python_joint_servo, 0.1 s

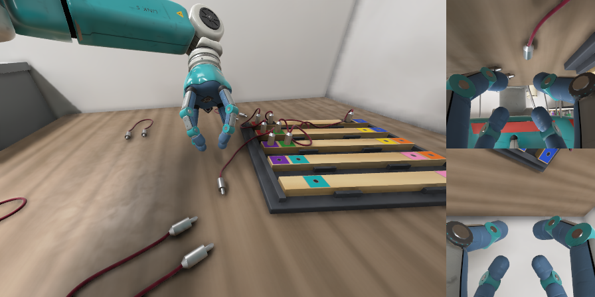R joints 42 95 -25 123 71 -82 59, 460 -457 207, 51 -23 -83, 81 -20 55, 35, tips 0 -24 123, 24 0 123, 0 24 123, -24 0 123. L joints 83 12 -71 51 -61 106 17, 398 1 73, -70 -7 -71, 55 -68 -47, 35, tips 0 24 123, 24 0 123, 0 -24 123, -24 0 123. Torso joints 366. Base. Head -3 32. Camera 167 -5 199, 85 -4 -52, -5 -100 0
right.servo_j([0.727, 1.650, -0.443, 2.142, 1.238, -1.432, 1.032])
right.gripper.move(0.035)
right.move_thumb(0.000, -0.024, 0.123)
right.move_index(0.024, 0.000, 0.123)
right.move_middle(0.000, 0.024, 0.123)
right.move_ring(-0.024, 0.000, 0.123)
left.servo_j([1.448, 0.213, -1.245, 0.898, -1.060, 1.852, 0.292])
left.gripper.move(0.035)
left.move_thumb(0.000, 0.024, 0.123)
left.move_index(0.024, 0.000, 0.123)
left.move_middle(0.000, -0.024, 0.123)
left.move_ring(-0.024, 0.000, 0.123)
torso.move(0.366)
base.move(0.000, 0.000, 0.000)
head.move(-0.052, 0.550)

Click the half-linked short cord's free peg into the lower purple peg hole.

right.servo_j([0.724, 1.649, -0.444, 2.142, 1.236, -1.429, 1.032])
right.gripper.move(0.034)
right.move_thumb(0.000, -0.025, 0.123)
right.move_middle(0.000, 0.025, 0.123)
left.servo_j([1.439, 0.190, -1.269, 0.864, -1.067, 1.852, 0.285])
left.move_middle(0.000, -0.025, 0.123)
left.move_ring(-0.023, 0.000, 0.123)
torso.move(0.367)
